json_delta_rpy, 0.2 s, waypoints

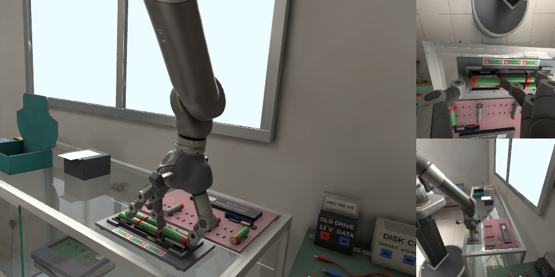R 513 56 45, -6 10 -99, -52 85 12, 61, tips 0 -44 176, 30 106 171, 0 41 178, -30 106 170. Base. Camera 315 -473 352, 43 88 -19, 90 -42 8

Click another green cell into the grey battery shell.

{"arm": {"position": {"x": 0.1, "y": 0.0, "z": -0.3}, "rotation": {"roll": 0.0, "pitch": -0.1, "yaw": 0.0}, "grip": 0.30, "thumb": {"thumb_x": 0.0, "thumb_y": 1.0, "thumb_z": 0.0}, "index": {"index_x": 0.0, "index_y": -0.1, "index_z": 0.1}, "middle": {"middle_x": 0.0, "middle_y": -2.0, "middle_z": -0.1}, "ring": {"ring_x": 0.0, "ring_y": -0.2, "ring_z": 0.1}}, "base": {"forward": -0.1, "left": 0.0, "turn_left": 0.0}}
